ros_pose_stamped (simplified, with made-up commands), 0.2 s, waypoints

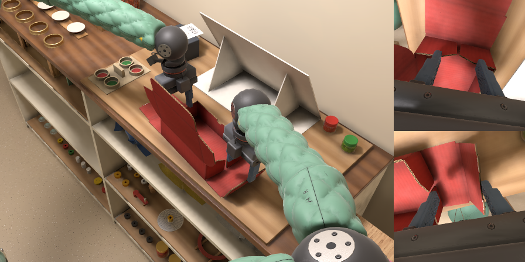R 755 8 83, 0 3 -100, 12 -99 -3, 70. L 724 279 83, 2 -14 -99, 99 13 0, 57. Base. Camera 306 -531 939, 35 60 -72, 87 -50 1
right_pose: {position: {x: 0.7547, y: 0.0082, z: 0.0830}, orientation: {x: -0.998, y: -0.061, z: 0.001, w: 0.015}}
right_gripper: {position: 0.0704}
left_pose: {position: {x: 0.7235, y: 0.2790, z: 0.0826}, orientation: {x: 0.659, y: 0.749, z: -0.047, w: 0.057}}
left_gripper: {position: 0.0570}
base: {forward: 0.0000, left: 0.0000, turn_left: 0.000}

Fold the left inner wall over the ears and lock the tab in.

right_pose: {position: {x: 0.7557, y: -0.0250, z: 0.0909}, orientation: {x: -0.997, y: -0.058, z: 0.033, w: 0.045}}
right_gripper: {position: 0.0440}
left_pose: {position: {x: 0.7220, y: 0.2788, z: 0.0697}, orientation: {x: 0.659, y: 0.749, z: -0.052, w: 0.050}}
left_gripper: {position: 0.0554}
